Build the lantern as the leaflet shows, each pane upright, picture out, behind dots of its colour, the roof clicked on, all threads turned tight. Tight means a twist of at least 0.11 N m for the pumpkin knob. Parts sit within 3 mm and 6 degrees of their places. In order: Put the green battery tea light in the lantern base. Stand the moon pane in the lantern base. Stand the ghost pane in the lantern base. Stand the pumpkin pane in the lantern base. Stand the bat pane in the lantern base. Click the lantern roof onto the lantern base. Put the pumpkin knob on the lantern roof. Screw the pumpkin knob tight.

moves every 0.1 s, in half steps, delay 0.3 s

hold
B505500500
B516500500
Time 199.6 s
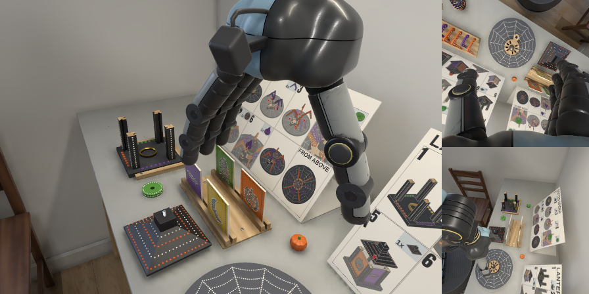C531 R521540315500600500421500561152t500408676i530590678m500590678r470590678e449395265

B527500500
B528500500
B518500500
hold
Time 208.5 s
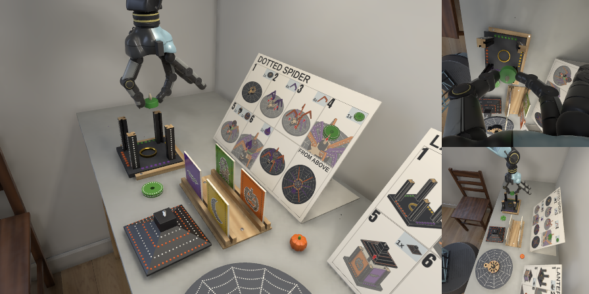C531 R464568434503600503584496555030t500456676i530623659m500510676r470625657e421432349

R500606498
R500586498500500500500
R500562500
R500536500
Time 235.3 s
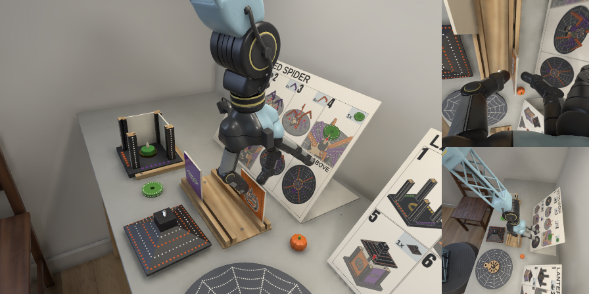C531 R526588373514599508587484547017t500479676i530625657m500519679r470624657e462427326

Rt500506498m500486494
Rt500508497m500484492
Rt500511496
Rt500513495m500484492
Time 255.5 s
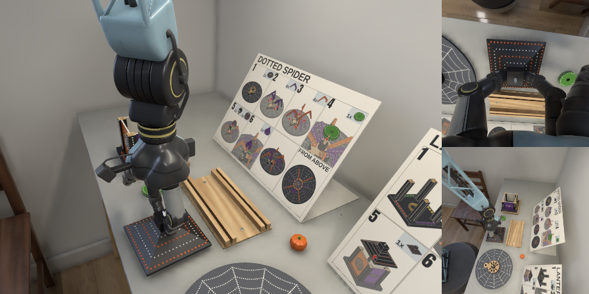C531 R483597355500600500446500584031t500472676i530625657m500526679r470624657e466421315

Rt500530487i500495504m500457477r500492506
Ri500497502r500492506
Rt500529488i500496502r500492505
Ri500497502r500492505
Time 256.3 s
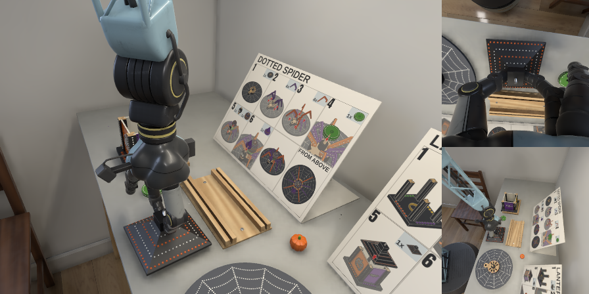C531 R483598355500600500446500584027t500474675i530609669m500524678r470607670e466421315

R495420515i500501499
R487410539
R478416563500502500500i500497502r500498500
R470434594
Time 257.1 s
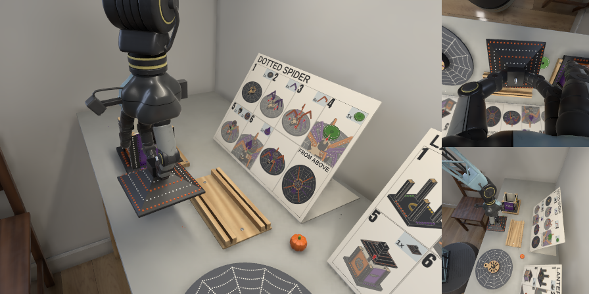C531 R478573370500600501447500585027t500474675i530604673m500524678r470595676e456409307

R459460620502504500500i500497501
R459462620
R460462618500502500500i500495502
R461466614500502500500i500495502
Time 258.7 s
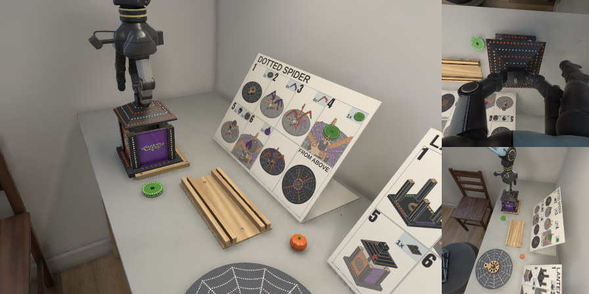C531 R458565430500600500451500587027t500474675i530596676m500524678r470595676e444428338

R502514498
R502516498502500502500
R502512498
R500510498
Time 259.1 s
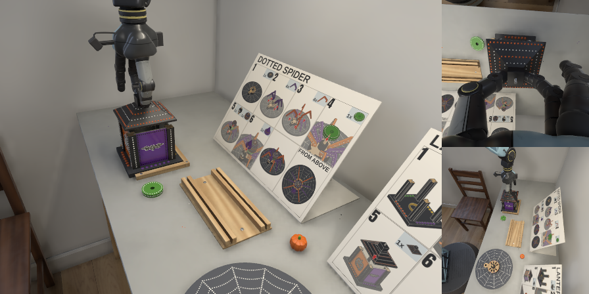C531 R458567430500600501451499587027t500474675i530596676m500524678r470595676e444428338

R500508500
R500506500
hold
hold
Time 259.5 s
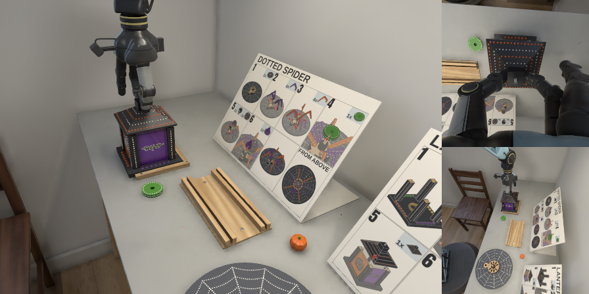C531 R458569430499600502451498587027t500474675i530596676m500524678r470595676e445429338

hold
R500504500
R500510500
R500514500
R500518500
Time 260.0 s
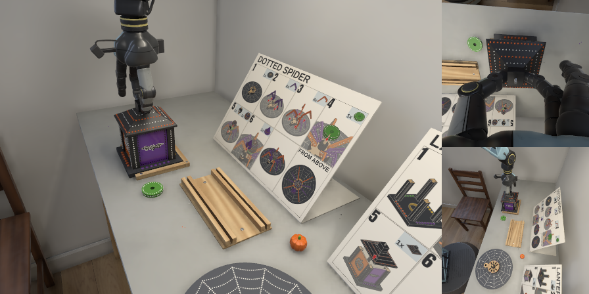C531 R458570430499600502451498587027t500474675i530596676m500524678r470595676e445429338

R500522500
R500524500
R500526500
R500526500
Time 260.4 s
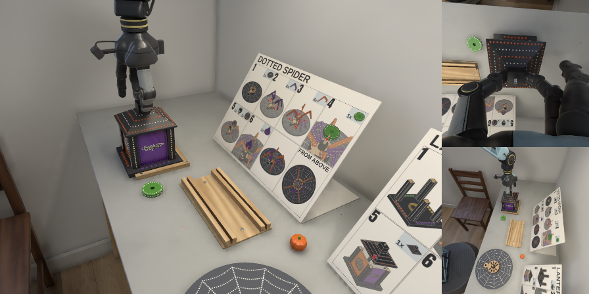C531 R458570430499600502451498587027t500474675i530596676m500524677r470595676e445430339

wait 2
R500518500
R500510500
R500504500
R500498500
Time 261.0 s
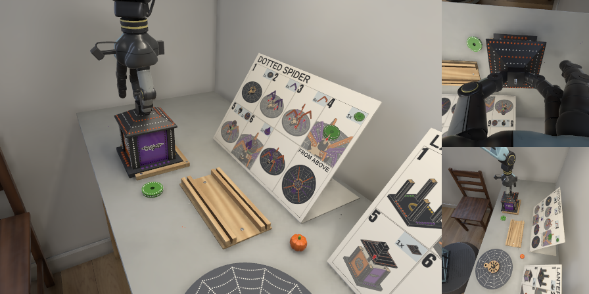C531 R458571429499600502451498587027t500475675i530596676m500524677r470595676e445430339

R500496500
R500494500
hold
hold
R500498500t500515495m500476491
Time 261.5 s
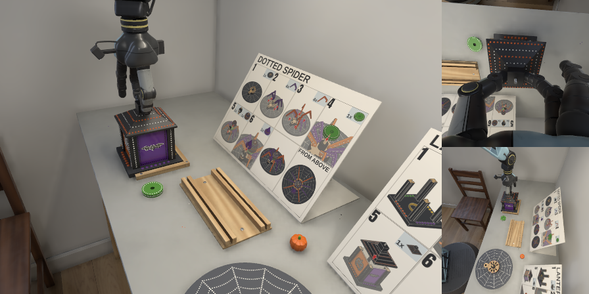C531 R458570430499600502451498587027t500474675i530596676m500524677r470595676e445430339

R500500500t500501500m500499500
Rt500499500m500501500
hold
Rt500500499
Rt500500499m500500499
Rt500496500i500502499m500504500r500502499
Rt500492500i500515492m500508500r500515492
Rt500491500i500520488r500519489
R500492500t500495500i500520488m500504500r500519489
R500480500i500514490r500515489
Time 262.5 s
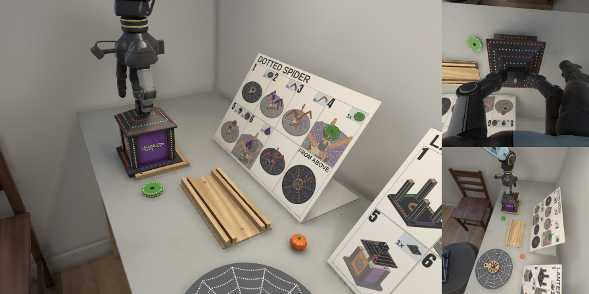C531 R458570430499600502451498587033t500471675i530596676m500527678r470595676e445430339

R500458500i500510492r500512491
R502436498r500508493
R514424489500494500500i500503497
R531426473500484500500r500502498
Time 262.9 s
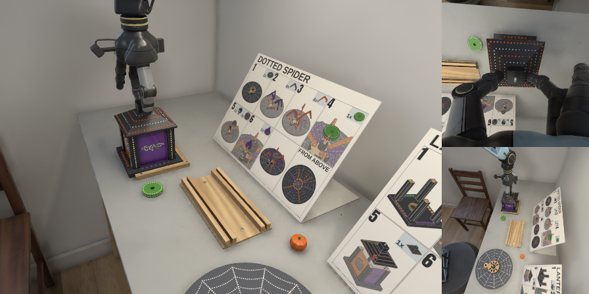C531 R458569430499600502451498587047t500464675i530619662m500534678r470616664e445429338

R554450455498472500500
R575484436498462500500i500503497
R593514425498454500500i500503497
R600530419498450500500i500504497
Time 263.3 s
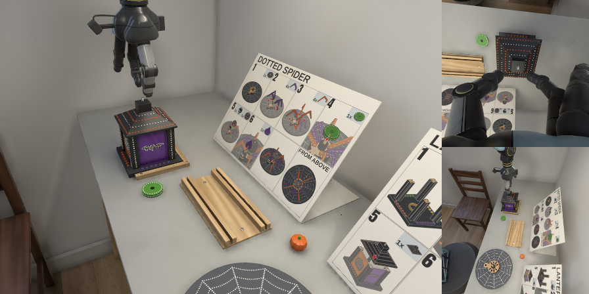C531 R461555427499600502447498585047t500464675i530618663m500534678r470624658e445422331

R600536419500448500500i500505496
R598540417500450500500
R598540417500450500500i500505496
R598540417500450500500i500505496
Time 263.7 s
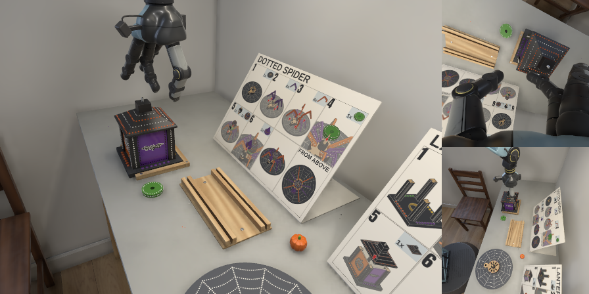C531 R478555413499600501424498565047t500464675i530616664m500534678r470624657e457419321

R596540418500448498500i500504496
R598538417500450498500
R598540417500450498500i500503497
R600540417500450500500i500503497
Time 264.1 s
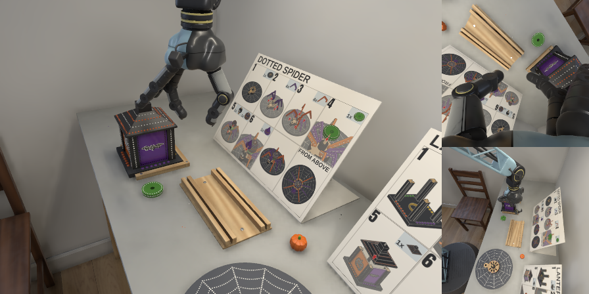C531 R498563396499600501406498533047t500464675i530622659m500534678r470624657e471421310

R598540419500450500500
R598538419500450498500
R596540420502450498500
R596544420502450498500i500503497
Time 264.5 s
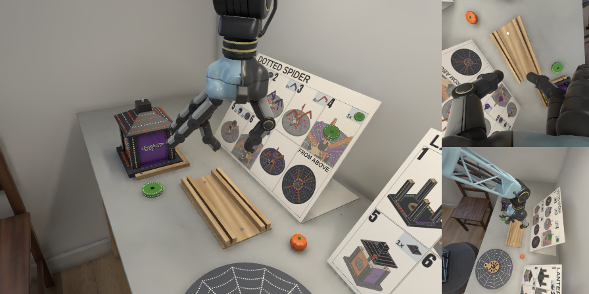C531 R518572379499600500400499497047t500464675i530621660m500534678r470624657e485427299

R589554425502454500500
R577568438500460500500
R553570457500472498500i500503497
R528562476500486498500
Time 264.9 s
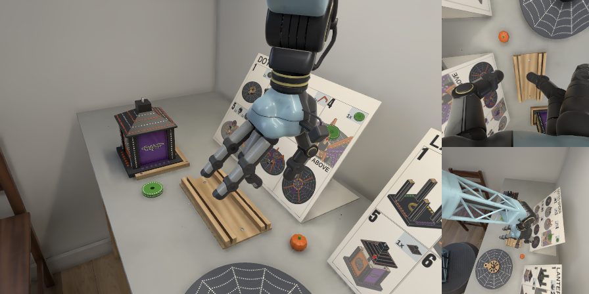C531 R540581360500600500409500458047t500464675i530620661m500534678r470624657e501437282

R509540492502496498500i500503497
R502518498i500503497
Ri500506494
hold
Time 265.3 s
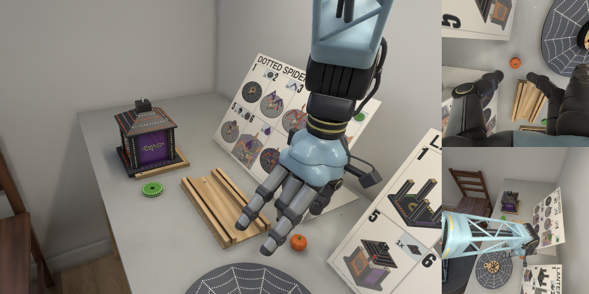C531 R549593352499600500418499443047t500464675i530619662m500534678r470624657e508446279

hold
R500516500
R500534498
R498550498
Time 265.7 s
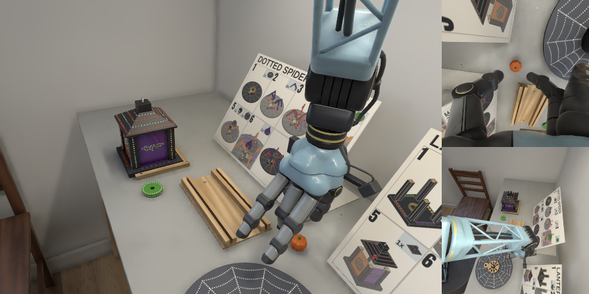C531 R550596352500600500418500443047t500464675i530618663m500534678r470624657e508447279

R500550498
R498540500
R498528500
R500512500
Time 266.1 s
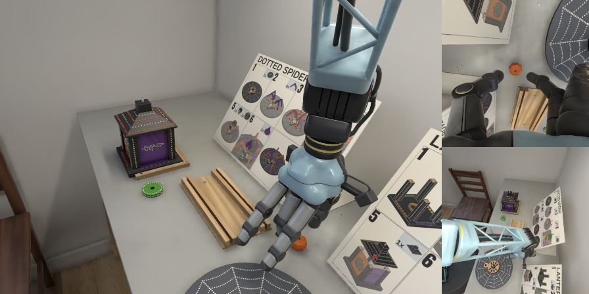C531 R550602352500600500418500443047t500464675i530619662m500534678r470624657e510451281

R500504498
hold
hold
hold
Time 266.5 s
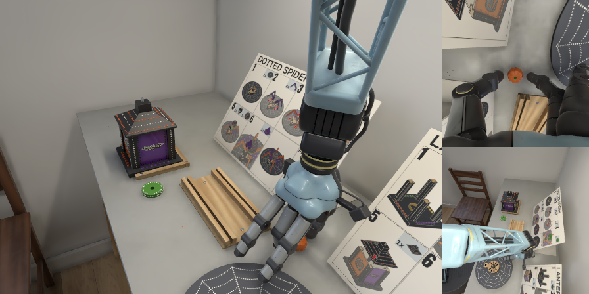C531 R550608352500600500418500443047t500464675i530619662m500534678r470624657e511455282

Rt500512500m500490500
hold
Rm500490500
hold
Rt500504501m500495500
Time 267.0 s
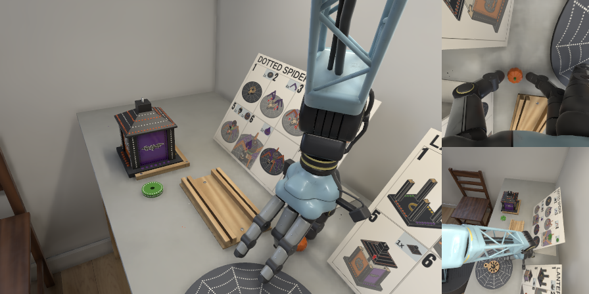C531 R550608352500600500418500443038t500468675i530619662m500530678r470624657e511455282

Rt500505501m500493500
Rt500507501m500491499
Rt500508500m500489498
R500502500t500508498m500487496
Rt500509495m500487495
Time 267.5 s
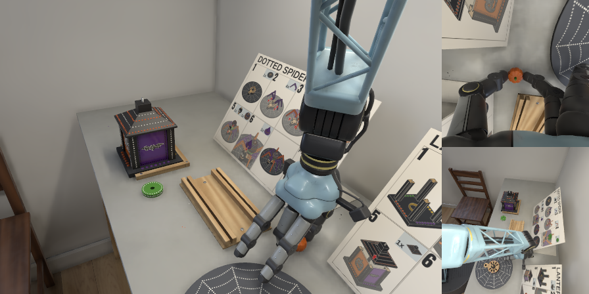C531 R550608352500600500418500443028t500474677i530619662m500525679r470624657e511454282

hold
hold
hold
R500488500
R498470500
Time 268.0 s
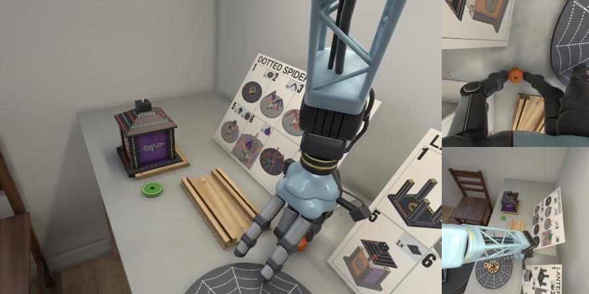C531 R550608352500600500418500443026t500475676i530619662m500525679r470624657e511455282

R496444503500498500500
R491426508
R479410518500494500500
R465404531500492500500
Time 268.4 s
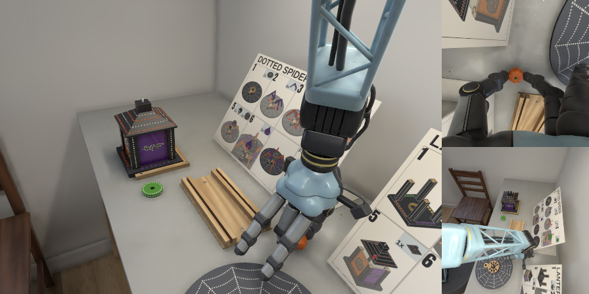C531 R550605352500600500418500443026t500475676i530619662m500525679r470624657e510453282

R451418540498488500500
R446440545498488500500
R455468540498488502500
R467482529500492502500
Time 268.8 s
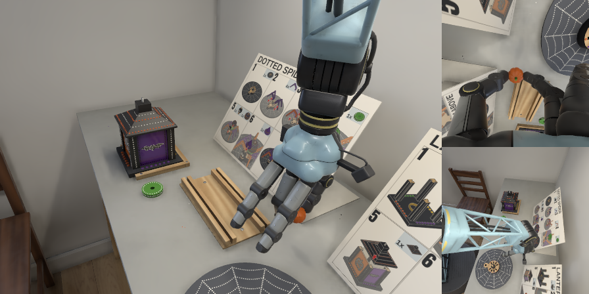C531 R546588355501600501420501440026t500475676i530619662m500525679r470624657e505441280

R484494513
R493496505500498500500
hold
R500500500
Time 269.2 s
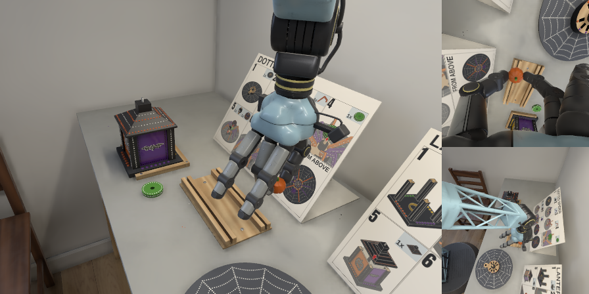C531 R536580363500600500425500434026t500475676i530619662m500525679r470624657e500436283

hold
R493498505500498500500
R479492518500494500500
R454484538500490500500
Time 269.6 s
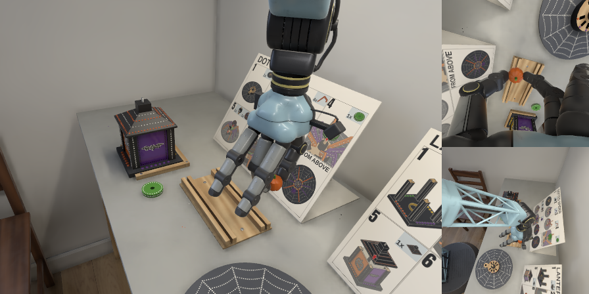C531 R535579364500600500425500434026t500475676i530619662m500525679r470624657e500436283

R428476559500484500500
R409468575500478500500
R398466583500476500500
R395466588500476500500
